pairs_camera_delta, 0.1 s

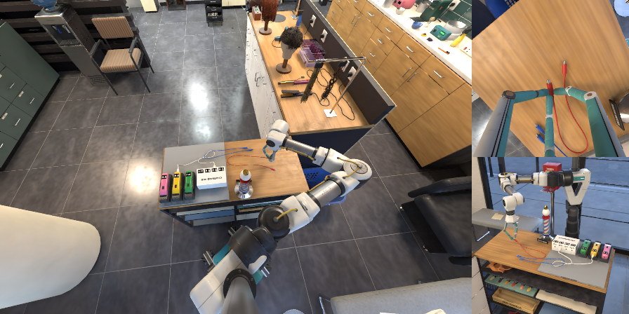R 220 4 1103, 1 49 87, -84 48 -26, 7, tips 0 -9 198, 11 8 199, -6 1 197. Base. Head -42 60. Camera 1027, 0 -50 -87

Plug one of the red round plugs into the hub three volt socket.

position x=-8 y=+0 z=+0 rotation rx=-0.6 ry=-0.1 rz=+1.8 grip=-7 thumb thumb_x=+0 thumb_y=+5 thumb_z=-2 index index_x=-11 index_y=-9 index_z=-5 middle middle_x=+7 middle_y=-1 middle_z=-2 | base forward=+0 left=+0 turn_left=+0.0 | head pan=+0.1 tilt=+0.0
